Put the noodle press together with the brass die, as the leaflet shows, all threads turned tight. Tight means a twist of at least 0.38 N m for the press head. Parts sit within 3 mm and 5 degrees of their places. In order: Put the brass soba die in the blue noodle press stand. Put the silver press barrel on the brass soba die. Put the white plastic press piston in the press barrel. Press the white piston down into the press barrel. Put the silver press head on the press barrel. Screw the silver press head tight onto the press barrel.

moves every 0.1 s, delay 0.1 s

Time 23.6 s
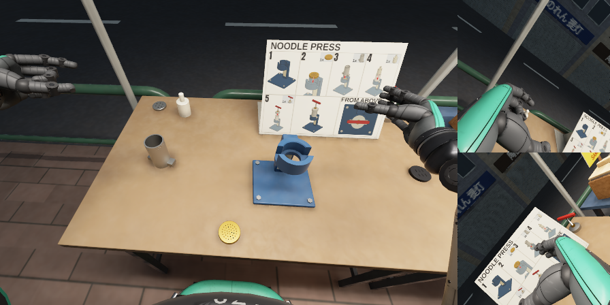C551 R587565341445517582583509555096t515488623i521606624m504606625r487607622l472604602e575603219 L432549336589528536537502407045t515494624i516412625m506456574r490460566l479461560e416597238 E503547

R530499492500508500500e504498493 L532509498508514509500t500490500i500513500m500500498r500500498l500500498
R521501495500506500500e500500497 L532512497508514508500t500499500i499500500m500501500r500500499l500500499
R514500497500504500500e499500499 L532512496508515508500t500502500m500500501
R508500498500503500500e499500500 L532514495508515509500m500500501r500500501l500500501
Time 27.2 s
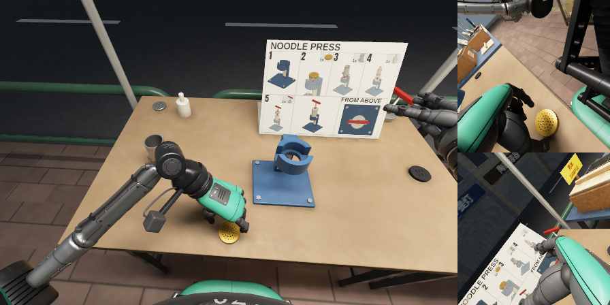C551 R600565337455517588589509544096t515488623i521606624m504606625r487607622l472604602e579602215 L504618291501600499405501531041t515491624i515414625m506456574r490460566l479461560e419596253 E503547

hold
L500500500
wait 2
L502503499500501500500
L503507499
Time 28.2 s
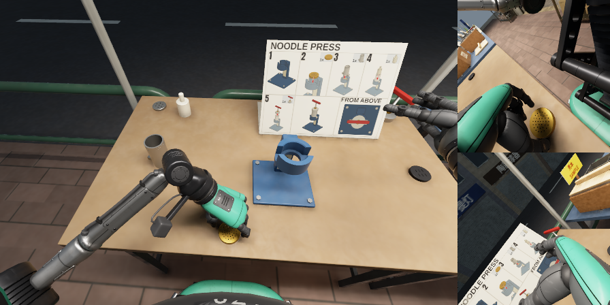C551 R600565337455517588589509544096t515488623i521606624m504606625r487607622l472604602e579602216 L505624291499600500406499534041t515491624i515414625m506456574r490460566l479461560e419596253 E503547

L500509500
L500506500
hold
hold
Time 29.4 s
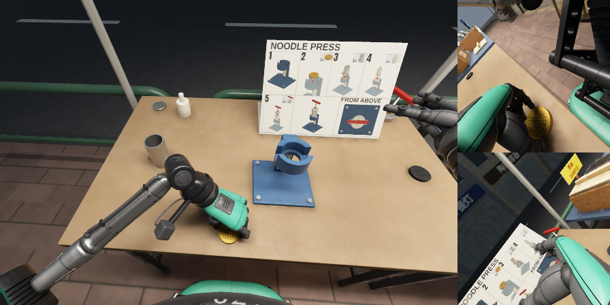C551 R600565337455516588589509544096t515488623i521606624m504606625r487607622l472604602e579602216 L505627291500600500406500533036t515488624i514419625m506456574r490460566l479461560e419596252 E503547

Li501500500
Lt500497500i501503500
Lt500490499i501511499m500500498r500500498l500500498
Lt501482498i502519498m500500497r500500497
Lt501480497i502521497m500500497l501500497
Lt501479497i502522497m500500497r500500497
Li502521496m500500497r500500497l501499498
Lm500500497l501500498
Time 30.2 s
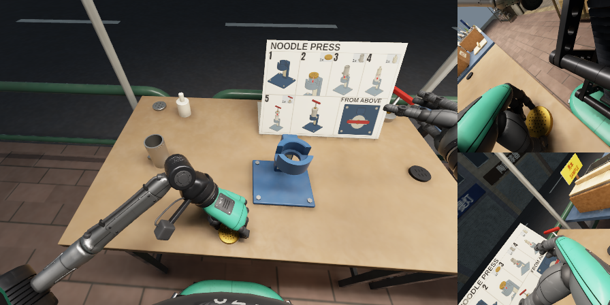C551 R600565337455516588589509544096t515488623i521606624m504606625r487607622l472604602e579602216 L505627291500600500406500533033t515486624i514421625m506456570r490460562l479461557e419596252 E503547

L499502500i503521496m500500497r500500497l500500498
hold
Lt502479496m500500497r500499497l500500498
hold
Lm500500497r500499498l500499498
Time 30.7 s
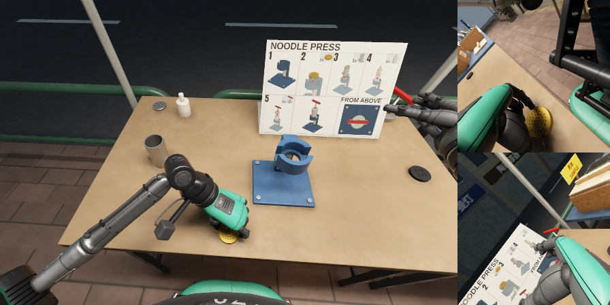C551 R600565337455516588589509544096t515488623i521606624m504606625r487607622l472604602e579602216 L505627291500600500406500533032t515486624i515421625m506456566r490460558l479460553e419596252 E503547

L499499499
L499495500
L501487501m500499499r499499499l500499499
L504479503500499500500
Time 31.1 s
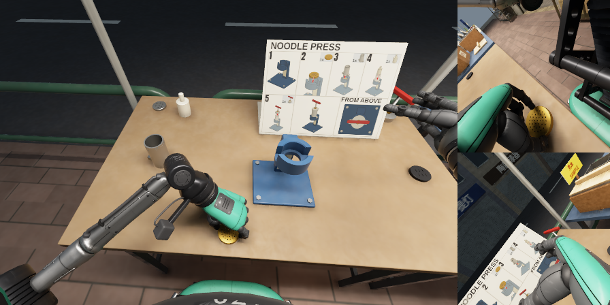C551 R600565337455517588589509544096t515488623i521606624m504606625r487607622l472604602e579602215 L505625291500600500406500533032t515486624i515421625m506456564r490459557l478459552e419596252 E503547

L509469507500498500500
L514463512500496500500r500498499e520501521
L518459516500495500500
L520457517500495500500
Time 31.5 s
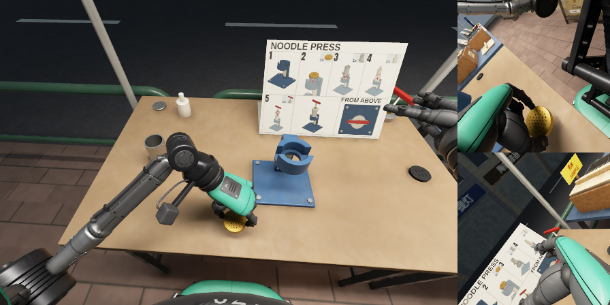C551 R600565337455517588589509544096t515488623i521606624m504606625r487607622l472604602e579602216 L509612295500600500404500529033t515486624i515421625m506455563r490457556l478458551e424596258 E503547

L521456517500495500500
L521457517500495500500
L521458517500495500500e525483534
L522461518500495500500e519477536
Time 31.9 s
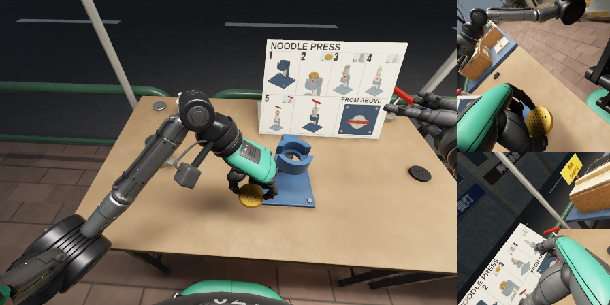C551 R600565337455517588589509544096t515488623i521606624m504606625r487607622l472604602e579602216 L518594302500600500402500522033t515486624i515421625m506455563r490457556l478458551e436593272 E503547

L525468521500495500500e514472537
L528476524500495499500e510469535
L532485528500495499500e508466532
L534493529500495499500e508465529
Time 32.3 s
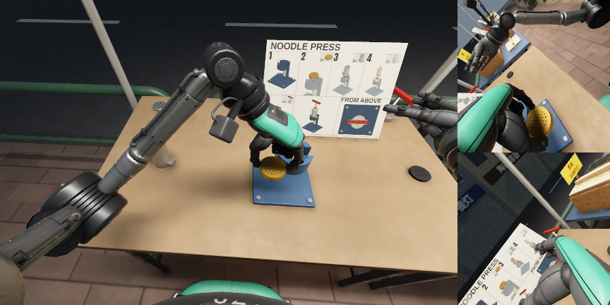C551 R600565337455517588589509544096t515488623i521606624m504606625r487607622l472604602e579602215 L530582311499600500401499515033t515486624i515421625m506455563r490457556l478458551e443582287 E503547

L532498527500495499500e511471522
L527500524501496499500e515482513
L519500517501497499500e514491505
L511501510
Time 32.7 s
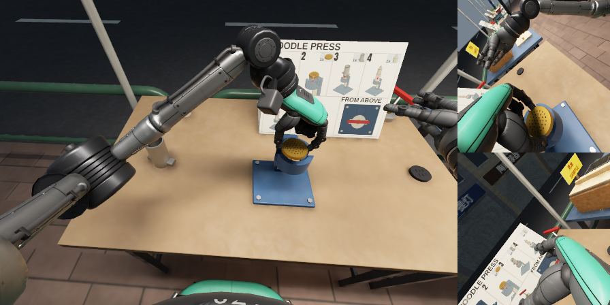C551 R600565337455517588589509544096t515488623i521606624m504606625r487607622l472604602e578602215 L542581322499600500400499509033t515486624i515421625m506455563r490457556l478458551e448569297 E503547

L505500504
L501500501t503479497
hold
hold
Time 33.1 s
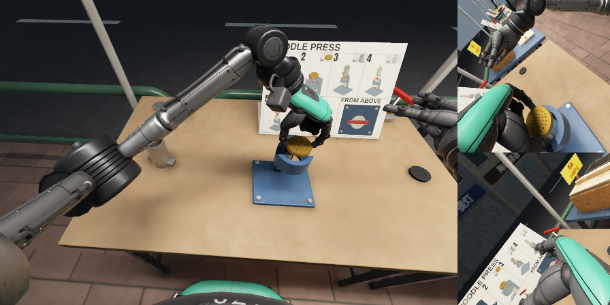C551 R600565337455517588589509544096t515488623i521606624m504606625r487607622l472604602e579602215 L544581324499600500400499508033t516486624i515421625m506455563r490457556l478458551e451568298 E503547

L499500501
L498501501500500499500
L498504501
L498506501
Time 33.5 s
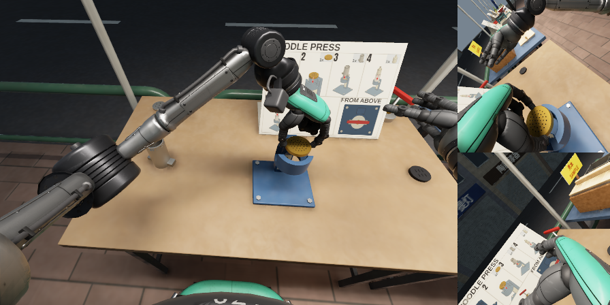C551 R600565337455516588589509544096t515488623i521606624m504606625r487607622l472604602e578602215 L544582324500600500400500508033t517486624i515421625m506455563r490457556l478458551e450569297 E503547

L499506501
L500505500
L500506500
L500507500
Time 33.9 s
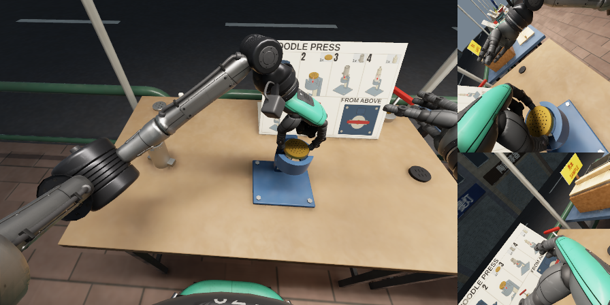C551 R600565337455517588589509544096t515488623i521606624m504606625r487607622l472604602e579602215 L544585325500600500400500508033t517486624i515421625m506455563r490457556l478458551e450570297 E503547

L500509500
L500510500
L499512500
L499512500t500479496
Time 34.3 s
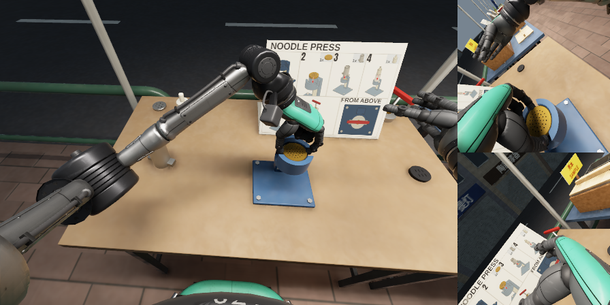C551 R600565337455517588589509544096t515488623i521606624m504606625r487607622l472604602e579602215 L544589325501600500400500508033t517486624i515421625m506455563r490457556l478458551e449572295 E503547

L500509500
L500506500
hold
hold
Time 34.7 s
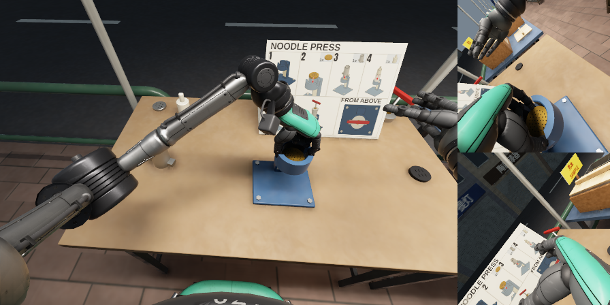C551 R600565337455517588589509544096t515488623i521606624m504606625r487607622l472604602e579602215 L544593325501600500400501508033t516486624i515421625m506455563r490457556l478458551e449573294 E503547

Lt501484498i501516498
Lt500495500i500505500
Lt500501500i500499500
Lt500502500
Lt500502500i500499500
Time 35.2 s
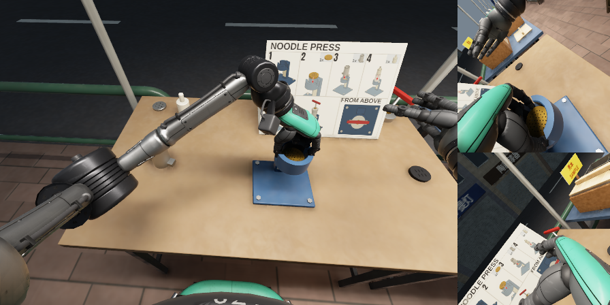C551 R600565337455516588589509544096t515488623i521606624m504606625r487607622l472604602e579602215 L543593325500600500400500508036t516488624i515419626m506455563r490457556l478458551e449573294 E503547

Lt500502500i500498500
Lt500505500i500496500m500500502r500501501l500501501
Lm500501506r500501502l500501504
Lm500500506r500502506l500501503
Lt500501500m500500506r500501504l501501505
L500499499t500499500m500500505r500502506l501501504
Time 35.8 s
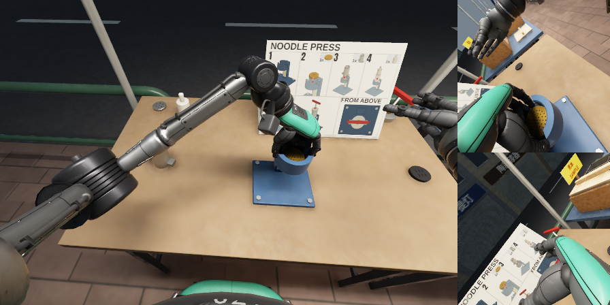C551 R600565337455517588589509544096t515488623i521606624m504606625r487607622l472604602e579602215 L543593325500600500400500508042t515492624i515415626m506456568r490458558l478460554e449573294 E503547

L500495499m500501504r500501505l501501504
L500489500m500501503
L500480500r500500502
L500475500m500500501l500500501
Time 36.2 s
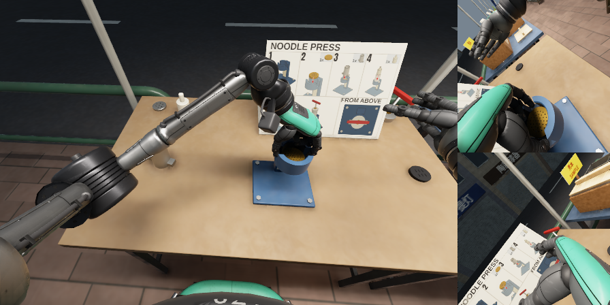C551 R600565337455516588589509544096t515488623i521606624m504606625r487607622l472604602e579602215 L543591325500600500400500508041t516492624i515415625m506457573r490460565l479461559e449573295 E503547

L500475499
L501479500
L500488500
L500496500
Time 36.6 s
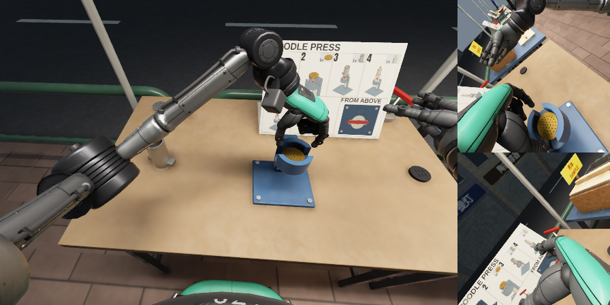C551 R600565337455516588589509544096t515488623i521606624m504606625r487607622l472604602e579602216 L543581325501600500400501508041t515492624i515415625m506457574r490460566l478461560e450569297 E503547

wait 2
Li500499500m500500501
Lt499505501i502494501m499499512
Lt499512501i505489501m498486535
Lt500517499i506483499m499463546
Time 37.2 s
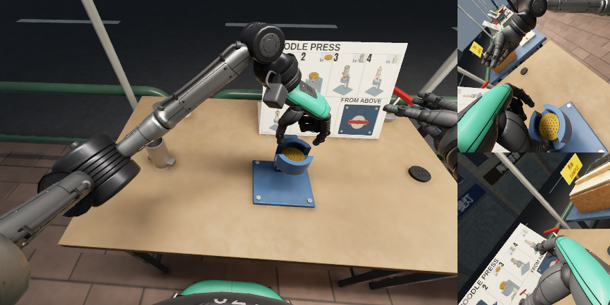C551 R600565337455517588589509544096t515488623i521606624m504606625r487607622l472604602e579602215 L543580325500600500400500508043t515493625i515413626m506457578r490460566l478461560e451568298 E503547

Lt500515498i506488499m501443536
Li504491498m502452516
Lt500504499m501472502
Lm500490499
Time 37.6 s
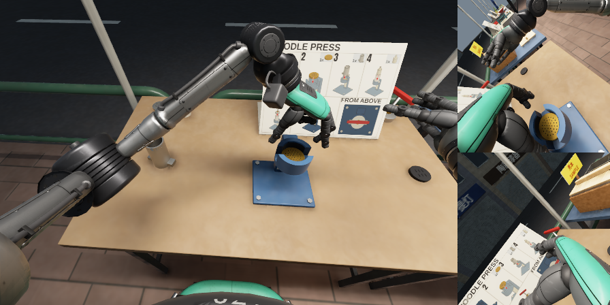C551 R600565337455517588589509544096t515488623i521606624m504606625r487607622l472604602e579602215 L543580325500600500400500508096t515511623i523396625m506404626r490460566l478461560e451568298 E503547

Lm500496499
L497499500t500495501i500506501m500506500
L492498501501500500500t500489501i500512501m500512500
L483496503503501500500t500488501i500512501m500512500
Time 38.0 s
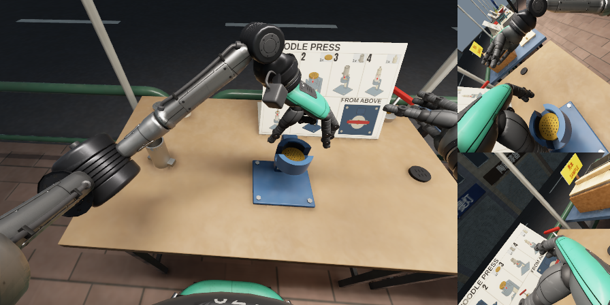C551 R600565337455516588589509544096t515488623i521606624m504606625r487607622l472604602e579602215 L543580325500600500400500508096t515511623i523396625m506395625r490460566l478461560e450568298 E503547

L473493506504502499500t500487500i500512500m500512500
L463492508505503499500t500498500i500501500m500501500
L455492509507503499500t500492501i500504500m500505500r500500499l501500499
L451493510507503499500t500496500i500503500m500504500r500500501l501500500
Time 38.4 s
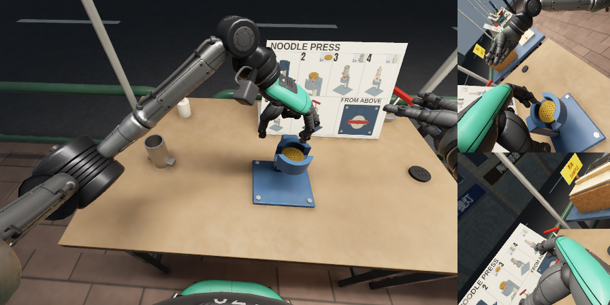C551 R600565337455516588589509544096t515488623i521606624m504606625r487607622l472604602e579602215 L532578327502600506401501511072t515497624i523410626m506410625r490460566l478461560e441569297 E503547

L450497510507504499500t500496500
L450502510508504499500t500499500i500503500r500500501
L450507511508504499500t500494500i500504500m500504500r500500499l500500499
L450512511507504499500t500499500i500501500m500501500r500500499l499500500
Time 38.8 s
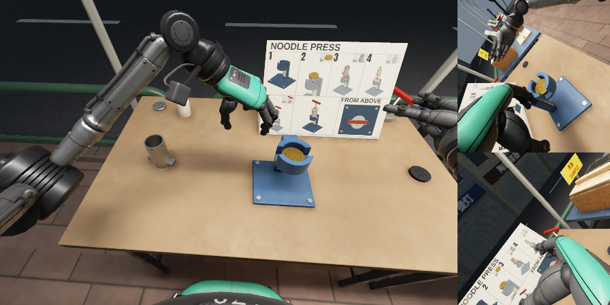C551 R600565337455516588589509544096t515488623i521606624m504606625r487607622l472604602e579602215 L512577332505598517401502516065t515493625i523413626m506413625r490460566l479461560e425570291 E503547

L451515511507504499500t500495500i500502500m500503500l500500499
L451516510507504499500t500503500i500499500m500499500r500500501l500500501
L451516510507503499500
L451517510508503499500
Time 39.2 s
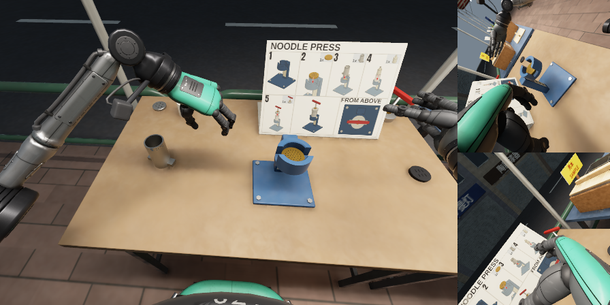C551 R600565337455516588589509544096t515488623i521606624m504606625r487607622l472604602e579602215 L491582337508596528402502522059t515489625i523415626m506416625r490460566l479461559e409572280 E503547

L451517510508504499500
L451517511507504499500
L451516511507503499500
L455515510507503500500
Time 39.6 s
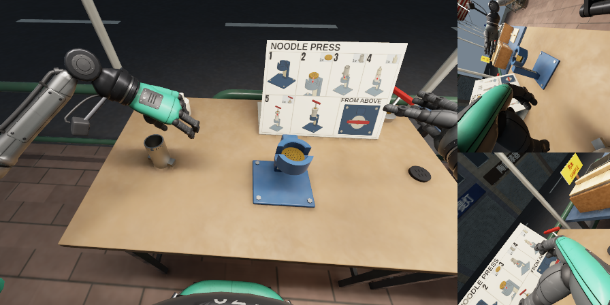C551 R600565337455516588589509544096t515488623i521606624m504606625r487607622l472604602e579602215 L470589342513592538404502527063t515492625i523415626m506415625r490460566l478461560e397571268 E503547

L460513509507503500500
L469510507505503500500
L480507504503502500500
L490504502
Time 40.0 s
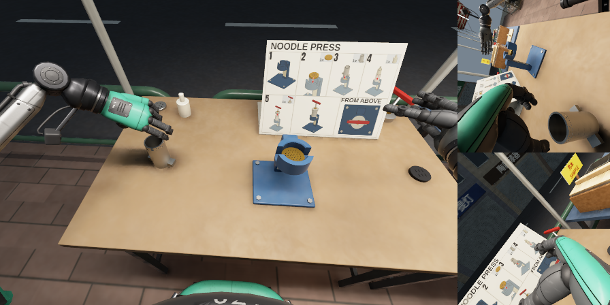C551 R600565337455517588589509544096t515488623i521606624m504606625r487607622l472604602e579602216 L453595346516588545405500532063t515492625i523415626m506415625r490460566l478461560e392569260 E503547

hold
hold
L500500500
hold
L500501500
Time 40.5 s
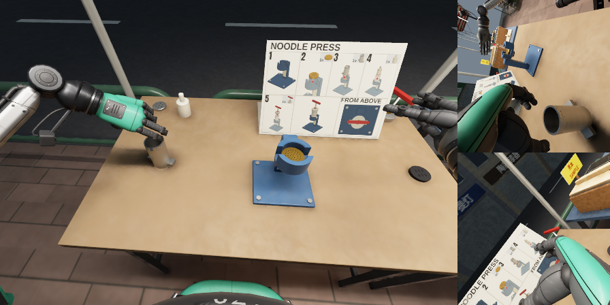C551 R600565337455517588589509544096t515488623i521606624m504606625r487607622l472604602e579602215 L450596347516587546405500532063t515492625i523415626m506415625r490460566l479461560e391569260 E503547

L501505500
L501511500
L501518500
L500521500t500497500i500504500m500505500
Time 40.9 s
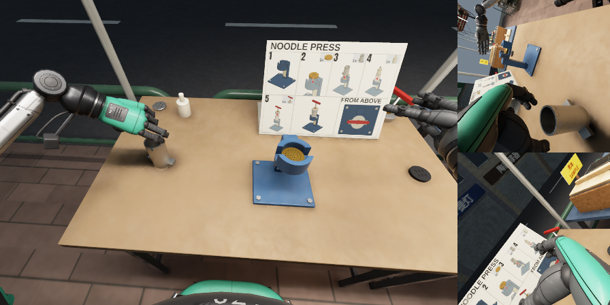C551 R600565337455516588589509544096t515488623i521606624m504606625r487607622l472604602e579602215 L450599347516587546405500532063t515492625i523415626m506415625r490460566l478461560e392569259 E503547

L500520500
L500514500t500497500i500504500m500505500
L500508499t500497500i500505500m500505500
L500504500t500497500i500505500m500502500
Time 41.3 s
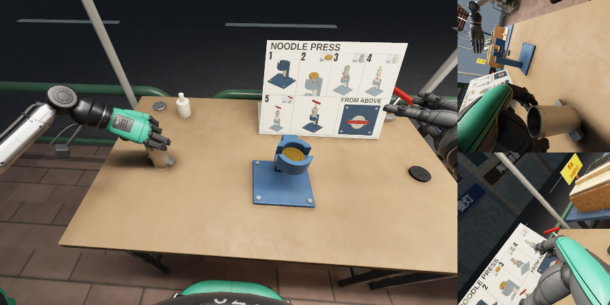C551 R600565337455517588589509544096t515488623i521606624m504606625r487607622l472604602e579602215 L450607347516587546405500532056t515490625i523419626m506419626r490460566l479461560e393572258 E503547

Lt500496500i500501500m501500500
Lt500500499m500501500
Lt501491499i500505499m500506499r500500498l500500498
Lt501481497i499511498m500511497r500500497l501500497
Lt502475496i499514498m500514496r500500497
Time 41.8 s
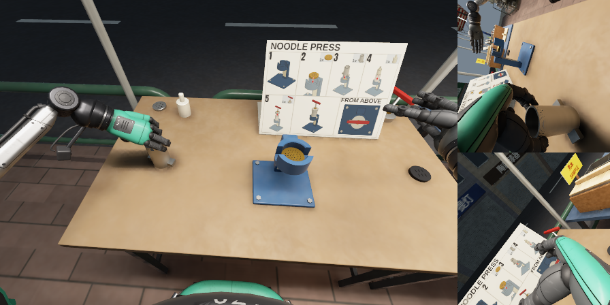C551 R600565337455517588589509544096t515488623i521606624m504606625r487607622l472604602e579602215 L450608347516587546405500532051t515487624i523421625m506421626r490460565l478461559e393572258 E503547

Lr500500497l501499497
Lt502474495i499515498m500515497r500500497
Lr500500497l500500498
Lr500500497l500500498
Lm499514496l500500498
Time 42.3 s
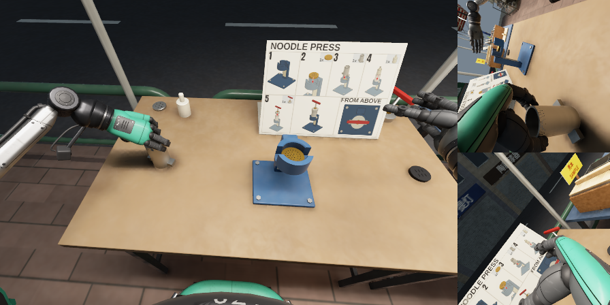C551 R600565337455516588589509544096t515488623i521606624m504606625r487607622l472604602e579602216 L450608347516587546405500532049t515486624i524422625m507422626r490460560l479460555e393572258 E503547

Lr500499497l500499498
hold
Ll500499498
Lr500499498
hold
L500498500
L500494500r499498499l500499499
L502488499e496494502
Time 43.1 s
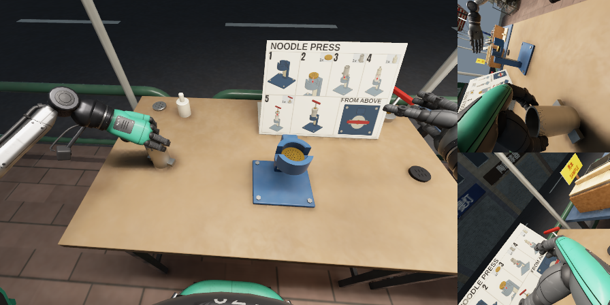C551 R600565337455517588589509544096t515488623i521606624m504606625r487607622l472604602e579602215 L450608347516587546405500532049t515486624i524422625m506422625r490459556l478459551e393572258 E503547

L507480498
L517475495500499500500
L530470491500497500500
L541469489500496500500
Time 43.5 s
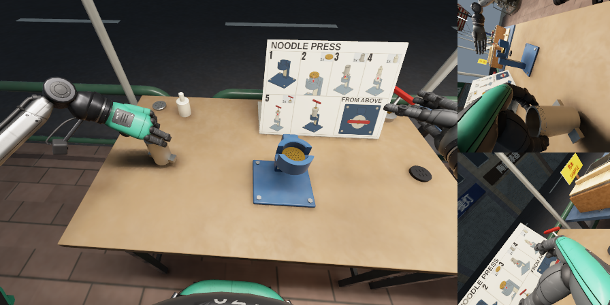C551 R600565337455517588589509544096t515488623i521606624m504606625r487607622l472604602e579602215 L454601346515587546405500532049t516487624i524422625m506423625r490457556l478458551e392570259 E503547

L545469488500496499500
L546469488500497499500t499473495i499514498
L546469487500497499500
L546469488501496499500
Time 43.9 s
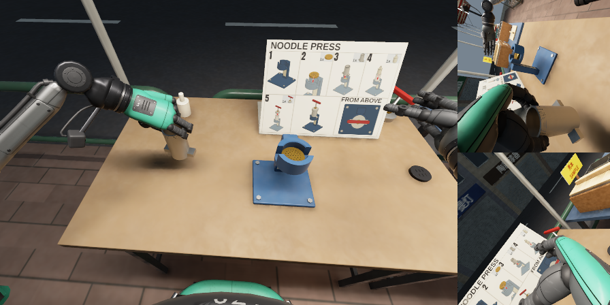C551 R600565337455517588589509544096t515488623i521606624m504606625r487607622l472604602e579602215 L472588341513588547404500526049t516487625i524422625m506423625r490457556l478458551e395570265 E503547

L546470488501496500500
L546469488500496500500
L546469488500496499500
L546470488500496499500
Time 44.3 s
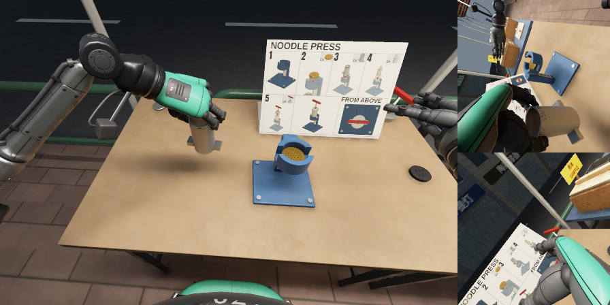C551 R600565337455517588589509544096t515488623i521606624m504606625r487607622l472604602e579602215 L491576337509587548402499520049t515487625i524422626m506423625r490457556l478458551e405571277 E503547

L546471488500496499500
L547474487500496499500
L549479487500496499500
L550486487500496499500
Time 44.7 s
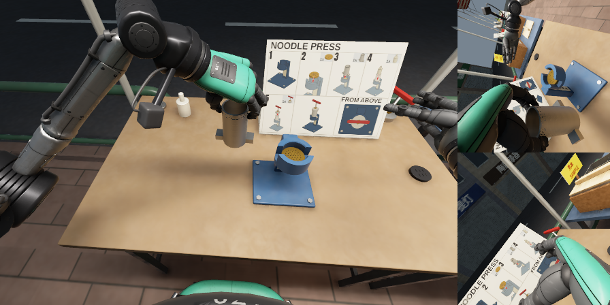C551 R600565337455517588589509544096t515488623i521606624m504606625r487607622l472604602e579602215 L511564332507587548401500514049t515487625i524422626m506423625r490457556l478458551e420568290 E503547

L551492487500496499500
L549497488501497500500
L545499488501497500500
L535500491500498499500e526492507
